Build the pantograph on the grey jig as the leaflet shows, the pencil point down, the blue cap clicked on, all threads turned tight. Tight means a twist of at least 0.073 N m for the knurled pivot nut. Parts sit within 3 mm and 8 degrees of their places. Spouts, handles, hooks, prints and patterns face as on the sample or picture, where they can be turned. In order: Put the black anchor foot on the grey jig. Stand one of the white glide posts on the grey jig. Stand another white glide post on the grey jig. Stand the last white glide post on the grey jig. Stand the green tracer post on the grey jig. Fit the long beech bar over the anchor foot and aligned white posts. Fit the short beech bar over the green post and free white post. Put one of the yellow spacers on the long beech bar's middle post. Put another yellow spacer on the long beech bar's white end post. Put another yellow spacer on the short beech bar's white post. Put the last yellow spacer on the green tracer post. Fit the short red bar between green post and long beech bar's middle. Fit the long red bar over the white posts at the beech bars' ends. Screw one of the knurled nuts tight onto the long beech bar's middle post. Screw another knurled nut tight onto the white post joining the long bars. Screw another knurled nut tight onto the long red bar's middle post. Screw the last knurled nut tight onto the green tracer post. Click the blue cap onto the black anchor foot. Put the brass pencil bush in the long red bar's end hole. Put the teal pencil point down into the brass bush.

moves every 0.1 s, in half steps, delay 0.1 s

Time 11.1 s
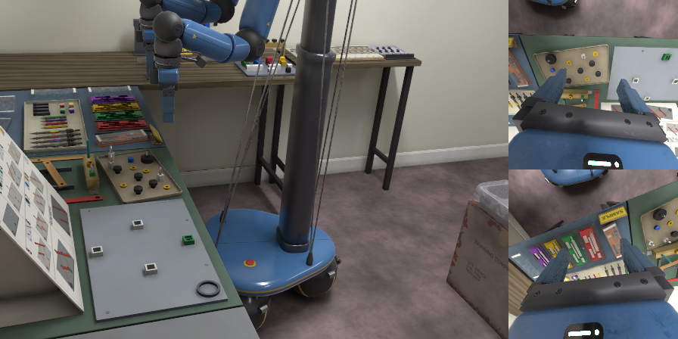C527 R428646710500600500516500401094e481605767 L454645611500600500516500401094e505609667

hold
B500502500
B500507499
B499514498
B498521496
B498528495
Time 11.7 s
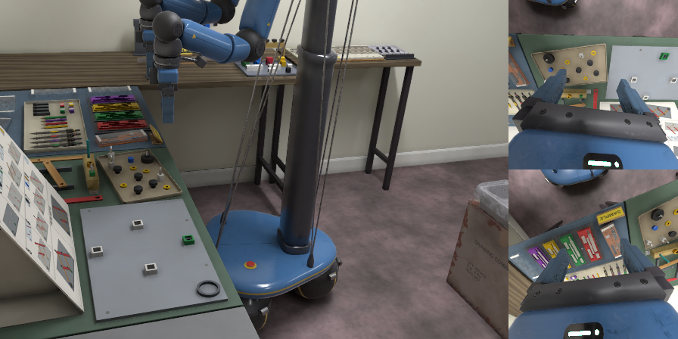C527 R428646707500600499516499401094e482605764 L454645608500600500516500401094e506609664

B498533495
L501502494 B498538495
B498542493
B498546492
B497548492
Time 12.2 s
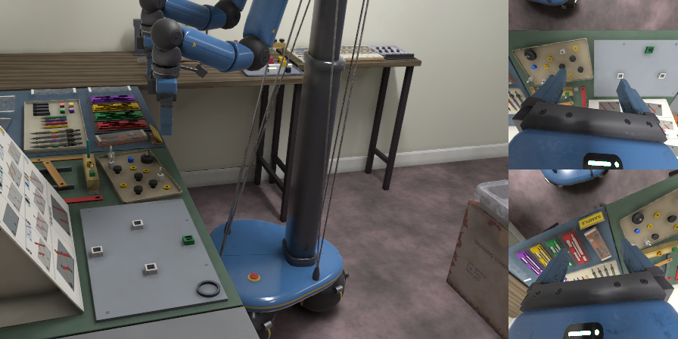C527 R432646688500600500514500401094e486605746 L455645589500600500513500401094e508609646

B497549492
B497550492
B497551492
B497550492
B498547493
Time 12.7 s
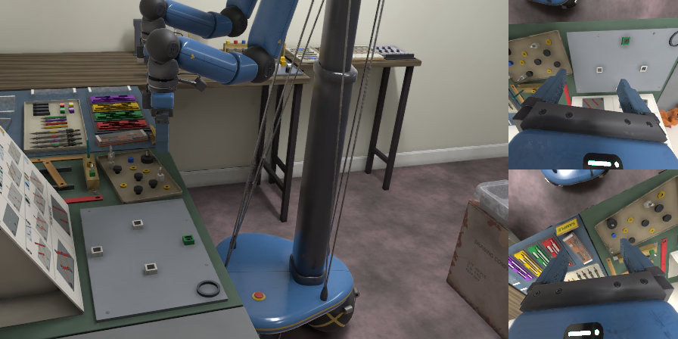C527 R437646664500600500511500401094e492605720 L456645563500600500510500401094e511609620

B498544493
B498540494
B498535494
B498530495
R501498504 B498525496
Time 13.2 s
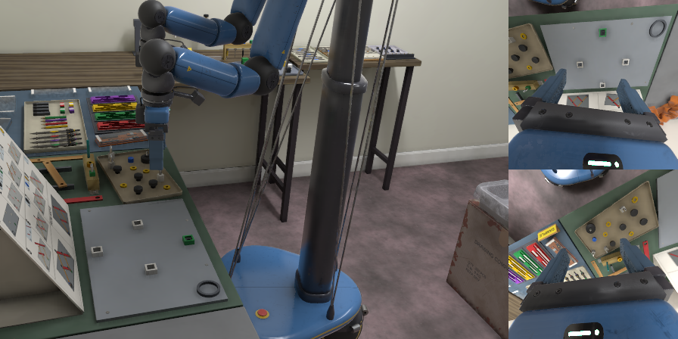C527 R439646644500600500508500400094e496605698 L456645543500600500508500400094e513609597

B499518497
B500511498
B500505499
hold
hold
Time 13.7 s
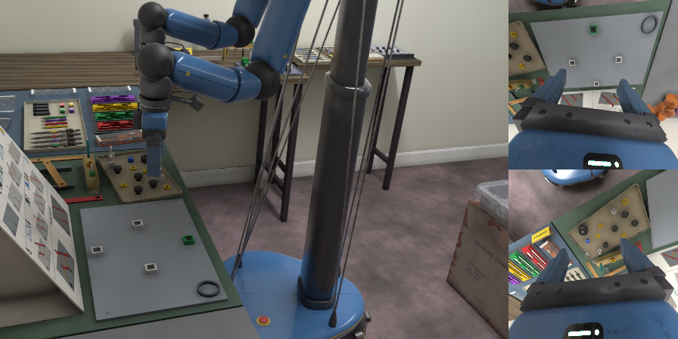C527 R440646638500600500507500400094e498605690 L456645536500600500507500400094e513609588

hold
hold
hold
hold
hold
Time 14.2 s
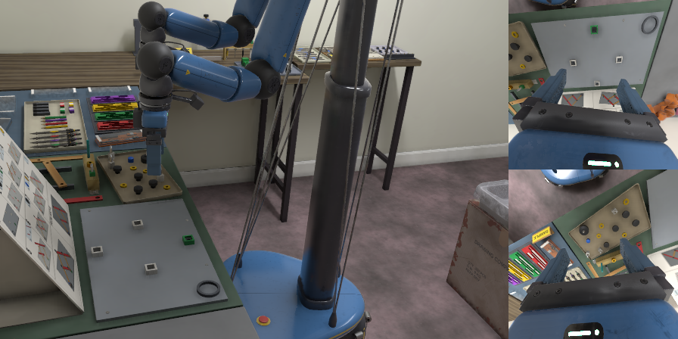C527 R440646638500600500507500400094e498605690 L456645537500600500507500400094e513609589

hold
hold
hold
hold
hold
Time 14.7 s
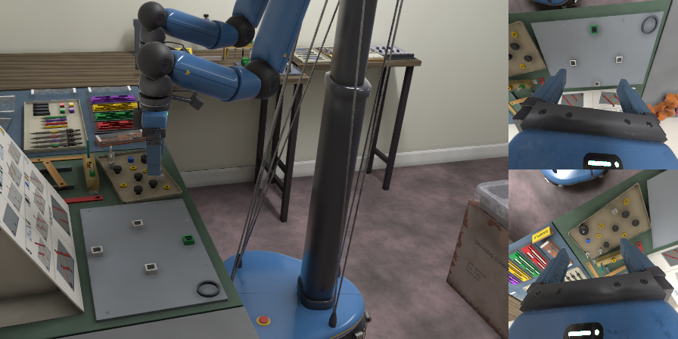C527 R440646638500600500507500400094e498605690 L456645537500600500507500400094e513609589

hold
hold
R501500502500496500460 L509502506500498500500
R500504503500492500460 L522506513500496500500
R496520511500484500460 L542510523500492500500
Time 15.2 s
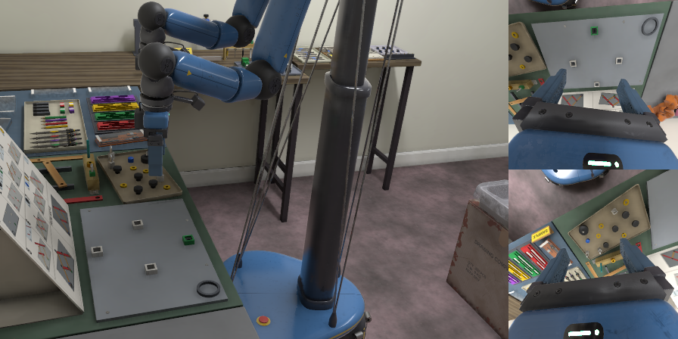C527 R440646638500600500509500400094e498605690 L458646538500600500508500400094e514610589

R490540520500476500500 L563514530500486500500
R486556528500472500460 L582514529500478500500
R484568532500470500474 L594514522500470500500
R484570532500470500500 L594510509500466500500
R483564528498472501500 L592506499500466500500
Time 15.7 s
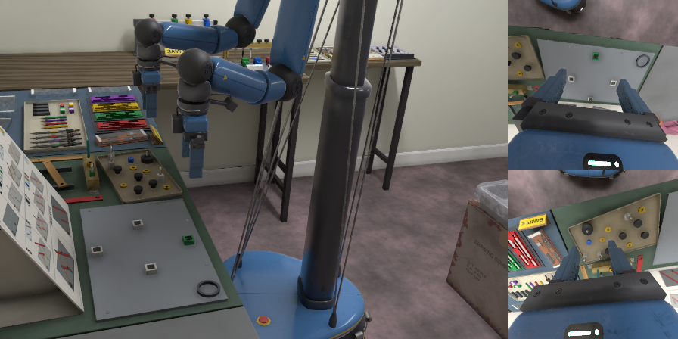C527 R436660645501600500533500406051e499606693 L478649544500600500528500404094e528614600

R490546517498478501500 L587504492502464499500
R494526509501484502500 L580502490500464497500
R498514504501492502500 L579500488499464498500
R500506500 L578500487500464500500
L576500488500464500500
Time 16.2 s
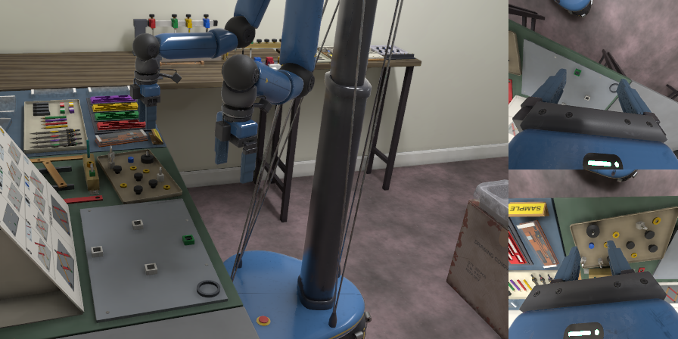C527 R434670648500600500548500412051e499607695 L502650542499600500559500419094e536615610

R500500500 L574500489499466498500
L573500490500464497500
L573500490500464497500
L572500493499464498500
L572500496500466500500
